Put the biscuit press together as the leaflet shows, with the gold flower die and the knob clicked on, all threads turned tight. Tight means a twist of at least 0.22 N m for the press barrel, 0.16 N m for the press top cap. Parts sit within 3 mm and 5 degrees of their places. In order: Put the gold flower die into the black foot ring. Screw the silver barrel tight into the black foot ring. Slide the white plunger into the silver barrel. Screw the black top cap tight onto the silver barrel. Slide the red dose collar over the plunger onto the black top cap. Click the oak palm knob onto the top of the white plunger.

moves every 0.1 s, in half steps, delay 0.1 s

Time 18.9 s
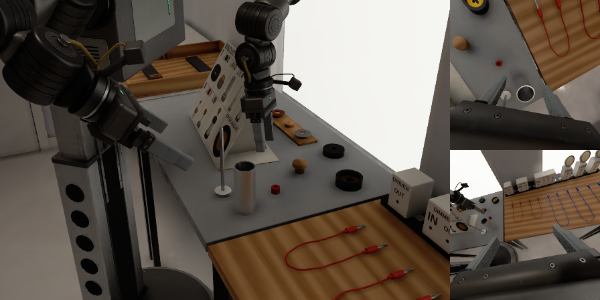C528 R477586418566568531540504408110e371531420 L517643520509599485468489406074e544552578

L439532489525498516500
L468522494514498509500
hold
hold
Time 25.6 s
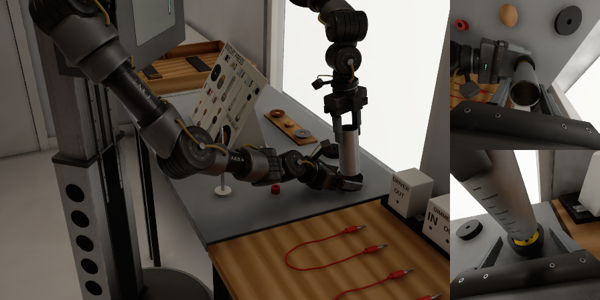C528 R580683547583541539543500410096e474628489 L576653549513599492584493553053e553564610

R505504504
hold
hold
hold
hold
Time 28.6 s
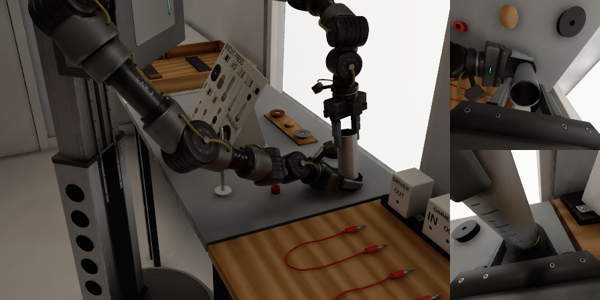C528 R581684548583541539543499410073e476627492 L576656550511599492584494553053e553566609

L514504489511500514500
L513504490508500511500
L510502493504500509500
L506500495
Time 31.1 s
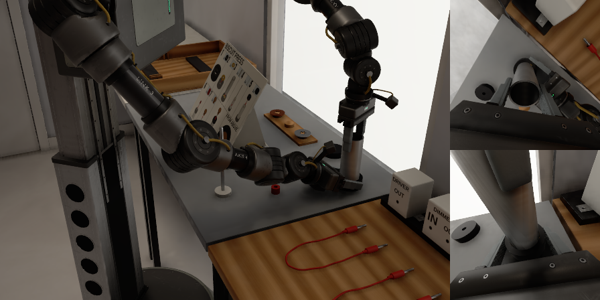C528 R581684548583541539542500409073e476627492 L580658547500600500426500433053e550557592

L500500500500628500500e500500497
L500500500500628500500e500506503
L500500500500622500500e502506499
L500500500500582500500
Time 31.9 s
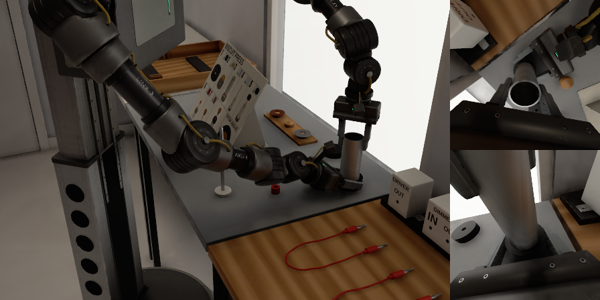C528 R581684548583541539542500409073e476627492 L579658547500600500410500544053e550557592

hold
hold
hold
L498500501500494500500
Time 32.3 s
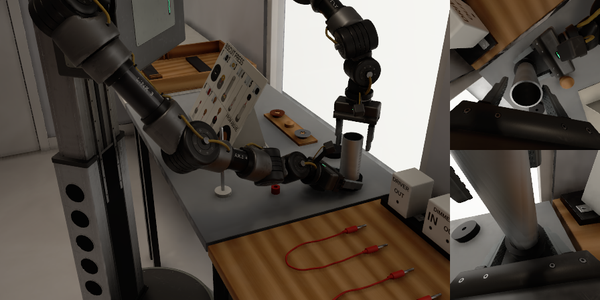C528 R581684548583541539543500409073e476627492 L580658547500600500410500544068e549557591

L498500501500454500500
L498500501500410500500
L498500501500380500500
L500500500500372500500
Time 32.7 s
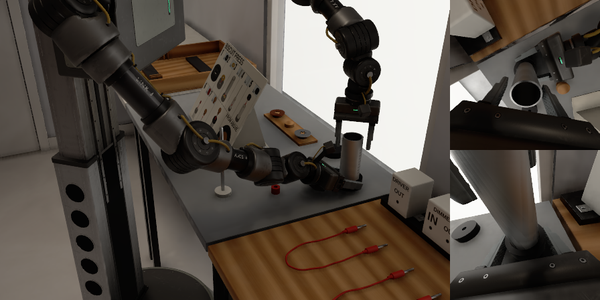C528 R581684548583541539542500409073e476627492 L580658547500600500402500520068e550559592

L500500500500372500500
L500500500500372500500
L498500501500370500500
L498500501500370500500e499516506
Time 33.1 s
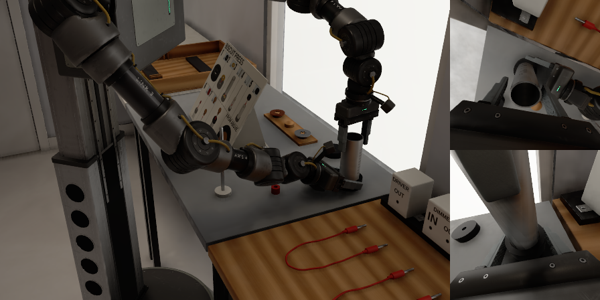C528 R581684548583541539543500409073e476627492 L580658547500600500419500441068e550564594

L499500498500372500500e500504497
L500498500500372500500e502496499
L499498498500372500500e501498502
L500498500500372500500e501500502
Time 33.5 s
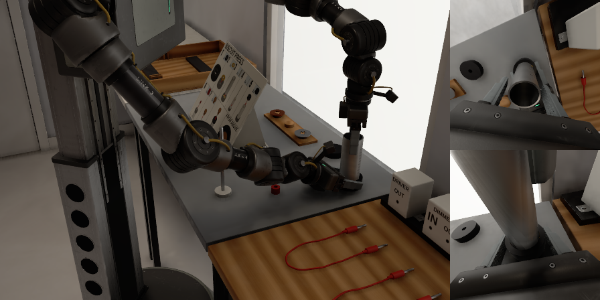C528 R581684548583541539542500409073e476627492 L580658547500600500490500401068e549566594

L500500500500372500500e502500499
L498500501500370500500
L498500501500372500500e501504502
L498500501501372502500e499500498
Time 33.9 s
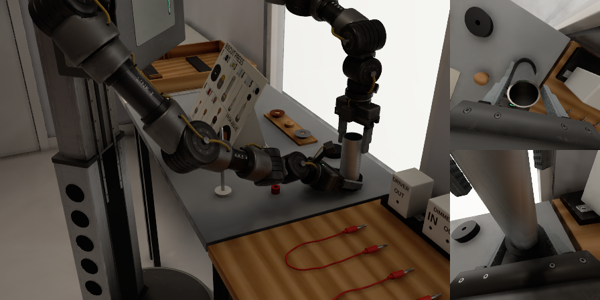C528 R581684548583541539542500409073e476627492 L580658547500600499567500426068e550566595

L500498500501372502500e499494496
L499498498500372500500e502498496
L500498500502370499500e498498501
L500500500500372500500e500498500
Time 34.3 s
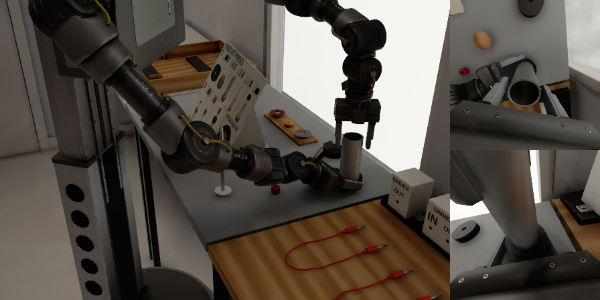C528 R581684548583541539542500409073e476627492 L579658547500600500600500499068e550566595

L498500501500372500500e500500500
L498500501500378500500e500502503
L498500501500416500500
L500500500500462500500
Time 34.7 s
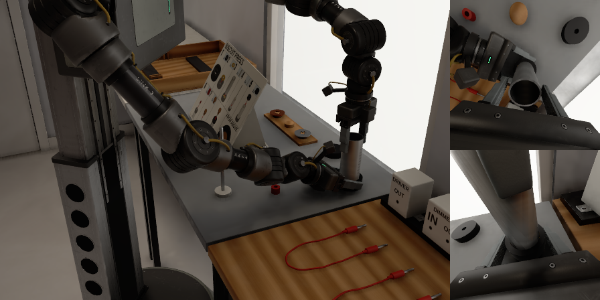C528 R581684548583541539542500409073e476627492 L580658547500600500568500573068e550566595

hold
hold
hold
L497500500500500500460
L497500500500500500460
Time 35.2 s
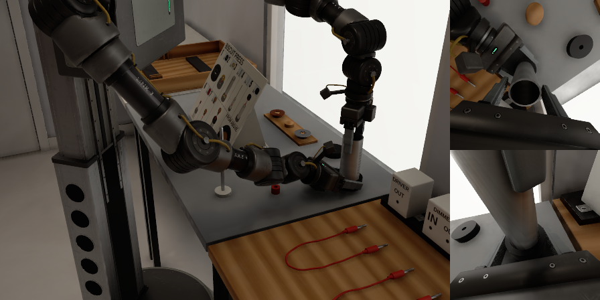C528 R581684548583541539542500409073e476627492 L580658547500600500555500583068e549567595

L498500501500500500460
L500498500500500500460
L500498500500500500490
L500498500500500500490
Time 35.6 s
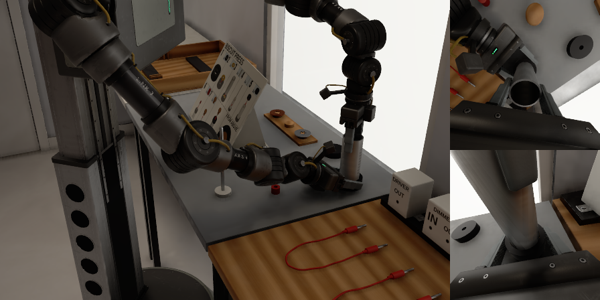C528 R581684548583541539542500409073e476627492 L579658547500600500555500583053e550567595

L500498500500526500490
L500500500500570500500
L500500500500608500500
L500500500500626500500e501472492
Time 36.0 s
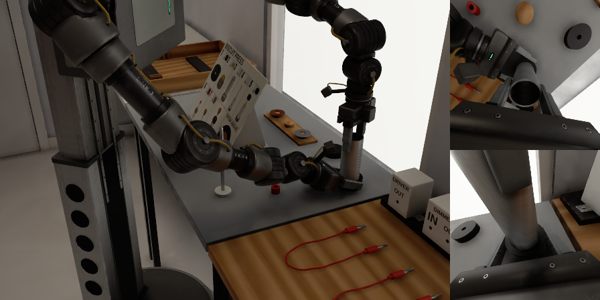C528 R581684548583541539542500409073e476627492 L580658547500600500575500566053e550566595

L500500500500628500500
L500500500500628500500
L498500501500628500500
L498500501500628500500
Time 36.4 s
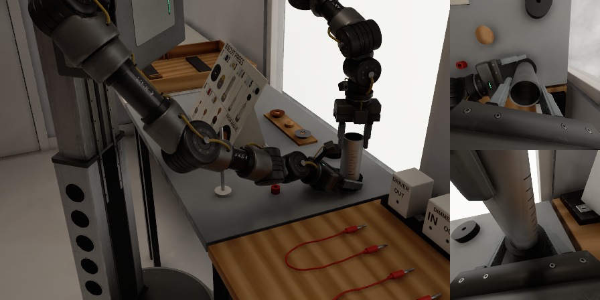C528 R581684548583541539542500409073e476627492 L580658547500600500599500490053e550561593

L498500501500630500500
L500500500500630500500e497486492
L500500500500628500500e499498496
L500500500500626500500e500504497
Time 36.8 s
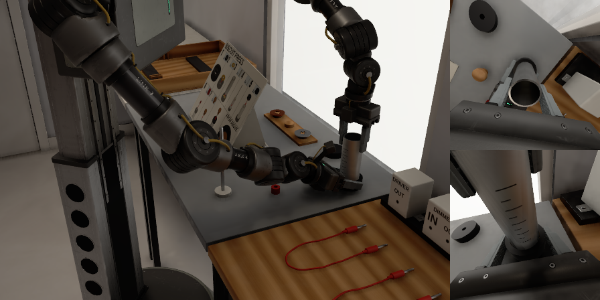C528 R581684548583541539542500409073e476627492 L579659547500600499559500419053e550557592

L500500500500628500500e499500496
L500500500500628500500e498500497
R498498501499500498500 L500500500500630500500e498500497
L500500500502630499500e498502497
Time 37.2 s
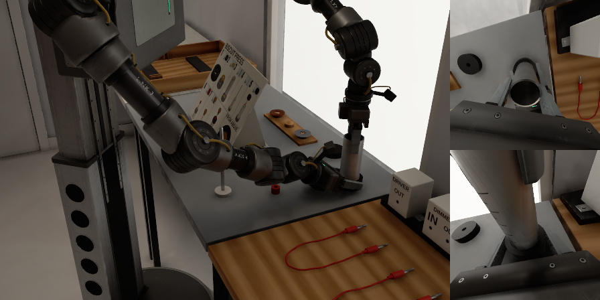C528 R581684548583541539542501409073e476627492 L579659547499600500480500402053e550557592

L500500500502630499500e498502497
L500500500500628500500e498500497
L500500500500628500500e499502498
L500500500499628498500e502500499
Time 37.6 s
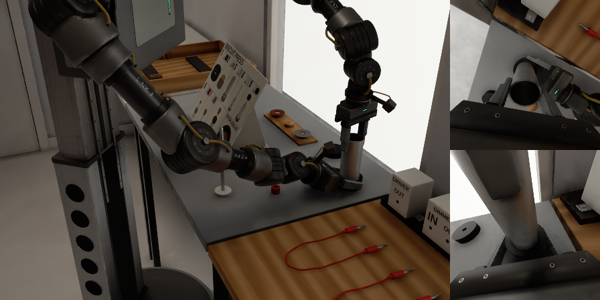C528 R581684548583541539542501409073e476627492 L579659547499600500414499449053e549557591

Re497502500 L500500500499628498500e500502500
L500500500500630500500e498498497
R498500501 L500500500502604499500
L500498497502562499500e498500497
